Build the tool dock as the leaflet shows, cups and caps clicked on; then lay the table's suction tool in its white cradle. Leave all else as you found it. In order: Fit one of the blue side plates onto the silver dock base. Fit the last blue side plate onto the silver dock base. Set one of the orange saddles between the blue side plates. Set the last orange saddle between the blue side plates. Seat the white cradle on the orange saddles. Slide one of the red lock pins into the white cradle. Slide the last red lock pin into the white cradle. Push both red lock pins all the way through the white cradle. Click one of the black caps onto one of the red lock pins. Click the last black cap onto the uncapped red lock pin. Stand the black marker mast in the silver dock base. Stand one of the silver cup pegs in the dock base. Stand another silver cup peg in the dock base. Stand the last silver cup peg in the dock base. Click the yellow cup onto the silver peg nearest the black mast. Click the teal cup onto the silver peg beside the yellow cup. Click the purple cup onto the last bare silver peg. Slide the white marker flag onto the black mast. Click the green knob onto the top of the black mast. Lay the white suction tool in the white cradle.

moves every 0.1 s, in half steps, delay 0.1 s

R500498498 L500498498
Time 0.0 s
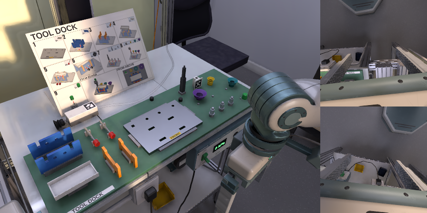C541 R546628322500600500427500432128e628580329 L450617274500600500427500432128e417564197

B501498500
B504492499
B509484498
R502500502 L502500502 B514476496
B519468495
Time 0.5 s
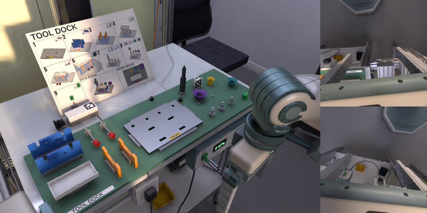C541 R547628326500600500427500432128e629580333 L452617278500600500426500432128e418564201

B522462494
B525456494
B528450493
B531446492
B533443491
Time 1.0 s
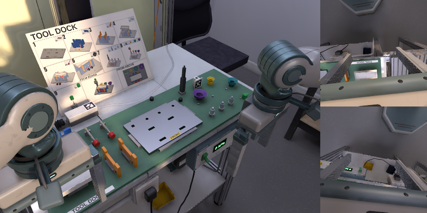C541 R559628352500600500425500434128e640580354 L462617306500600500425500434128e426564227

B534440490
B534438491
B535439491
B534440491
B533442491
